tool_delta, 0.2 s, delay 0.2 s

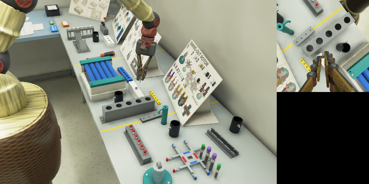R 33 705 1108, -13 98 -17, -97 -9 22, 8. Base. Camera 886, 2 59 81, 100 -3 0

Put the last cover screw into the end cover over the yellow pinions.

R466579500505501438498 B500500500
